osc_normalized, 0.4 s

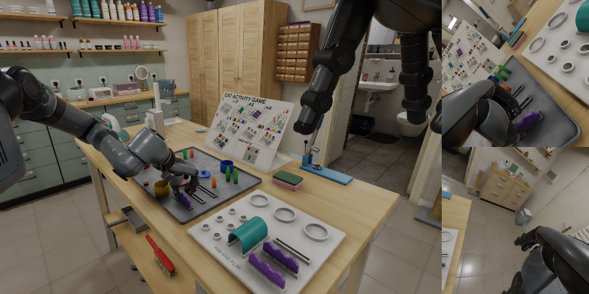R 649 -169 1264, 0 -1 -100, 100 0 0, 96, tips 17 -13 122, 29 106 123, 6 107 125, -18 107 121. L 451 280 916, -12 17 -98, -83 -56 1, 21, tips 16 -28 124, 25 -66 125, 6 -65 125, -13 -40 66. Camera 493 -353 1319, 11 92 -38, 99 -12 -1

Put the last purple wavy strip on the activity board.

[0.000, 0.000, 0.000, 0.000, 0.000, 0.000, -1.00, 0.000, 0.000, 0.000, 0.000, 0.000, 0.000, 0.000, 0.000, 0.000, 0.000, 0.000, 0.000, -0.001, -0.006, -0.090, -0.012, 0.001, 0.014, 0.57, 0.000, 0.000, 0.000, 0.000, 0.000, 0.000, 0.000, 0.000, 0.000, 0.000, 0.000, 0.000]
